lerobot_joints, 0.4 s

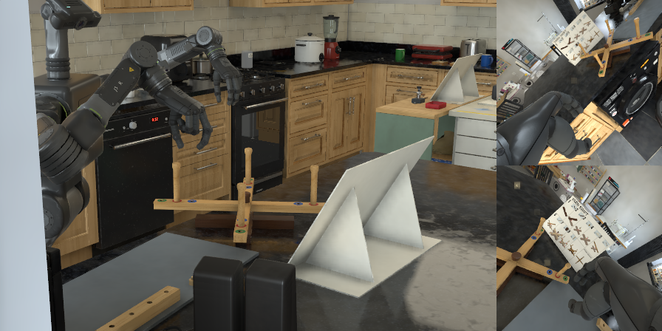R joints 84 64 -46 124 70 -106 58, 411 -293 263, 6 -1 -100, 98 -17 6, 34, tips 15 22 125, 23 71 126, 7 72 126, -10 40 66, -21 40 59. L joints 109 82 -81 96 113 -83 -26, 405 402 250, 0 -1 -100, -71 71 -1, 49, tips 15 -15 124, 24 -79 125, 7 -79 126, -10 -40 66, -21 -39 59. Torso joints 341. Camera 685 -1854 625, -9 96 -25, 100 9 1
{"right_j1.pos": 83.9, "right_j2.pos": 63.6, "right_j3.pos": -45.6, "right_j4.pos": 124.0, "right_j5.pos": 70.5, "right_j6.pos": -105.6, "right_j7.pos": 57.8, "right_grip.pos": 35, "right_thumb_x.pos": 14.8, "right_thumb_y.pos": 22.5, "right_thumb_z.pos": 124.5, "right_index_x.pos": 23.4, "right_index_y.pos": 71.0, "right_index_z.pos": 125.8, "right_middle_x.pos": 6.8, "right_middle_y.pos": 71.5, "right_middle_z.pos": 125.6, "right_ring_x.pos": -10.0, "right_ring_y.pos": 40.1, "right_ring_z.pos": 65.7, "right_little_x.pos": -21.1, "right_little_y.pos": 39.5, "right_little_z.pos": 59.1, "left_j1.pos": 108.8, "left_j2.pos": 81.6, "left_j3.pos": -81.3, "left_j4.pos": 96.3, "left_j5.pos": 113.2, "left_j6.pos": -82.7, "left_j7.pos": -25.6, "left_grip.pos": 52, "left_thumb_x.pos": 15.0, "left_thumb_y.pos": -14.6, "left_thumb_z.pos": 124.3, "left_index_x.pos": 23.8, "left_index_y.pos": -79.0, "left_index_z.pos": 125.2, "left_middle_x.pos": 6.5, "left_middle_y.pos": -79.2, "left_middle_z.pos": 125.5, "left_ring_x.pos": -9.6, "left_ring_y.pos": -40.2, "left_ring_z.pos": 65.9, "left_little_x.pos": -21.4, "left_little_y.pos": -38.9, "left_little_z.pos": 59.3, "t1.pos": 340.6}

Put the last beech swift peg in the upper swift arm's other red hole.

{"right_j1.pos": 84.3, "right_j2.pos": 63.9, "right_j3.pos": -45.1, "right_j4.pos": 124.6, "right_j5.pos": 71.8, "right_j6.pos": -106.6, "right_j7.pos": 58.2, "right_grip.pos": 35, "right_thumb_x.pos": 14.9, "right_thumb_y.pos": 22.2, "right_thumb_z.pos": 124.3, "right_index_x.pos": 23.3, "right_index_y.pos": 70.8, "right_index_z.pos": 125.3, "right_middle_x.pos": 6.8, "right_middle_y.pos": 71.6, "right_middle_z.pos": 125.6, "right_ring_x.pos": -10.0, "right_ring_y.pos": 40.1, "right_ring_z.pos": 65.3, "right_little_x.pos": -21.5, "right_little_y.pos": 39.5, "right_little_z.pos": 58.4, "left_j1.pos": 108.8, "left_j2.pos": 81.6, "left_j3.pos": -81.3, "left_j4.pos": 96.4, "left_j5.pos": 113.2, "left_j6.pos": -82.7, "left_j7.pos": -25.6, "left_grip.pos": 52, "left_thumb_x.pos": 15.1, "left_thumb_y.pos": -14.0, "left_thumb_z.pos": 124.3, "left_index_x.pos": 23.8, "left_index_y.pos": -79.1, "left_index_z.pos": 125.2, "left_middle_x.pos": 6.5, "left_middle_y.pos": -79.3, "left_middle_z.pos": 125.5, "left_ring_x.pos": -9.6, "left_ring_y.pos": -40.2, "left_ring_z.pos": 65.7, "left_little_x.pos": -21.2, "left_little_y.pos": -38.8, "left_little_z.pos": 59.3, "t1.pos": 340.6}
